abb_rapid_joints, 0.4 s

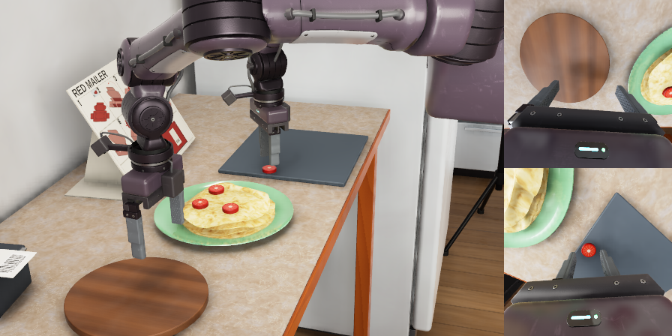R joints 91 37 -117 88 -64 2 98, 507 -204 49, 0 0 -100, 68 -73 0, 45. L joints 101 43 -122 90 -66 8 135, 517 261 98, 0 0 -100, -3 -100 0, 110. Torso joints 824. Base. Camera -18 1105 644, 36 -84 -41, -92 -38 -3
T_ROB_R: MoveAbsJ [91.1,36.6,-116.9,88.0,-63.5,1.6,98.4], vmax, fine, tool0;
T_ROB_R: g_MoveTo 45.4;
T_ROB_L: MoveAbsJ [100.7,43.1,-121.6,90.0,-65.5,7.5,134.6], vmax, fine, tool0;
T_ROB_L: g_MoveTo 109.6;
Set_torso [823.8];
Set_base [0.0,0.0,0.0];

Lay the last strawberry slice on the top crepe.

T_ROB_R: MoveAbsJ [88.9,35.6,-117.3,85.9,-61.8,0.8,97.6], vmax, fine, tool0;
T_ROB_L: MoveAbsJ [100.6,43.1,-121.6,89.9,-65.5,7.6,134.6], vmax, fine, tool0;
Set_base [-0.1,-0.1,0.0];
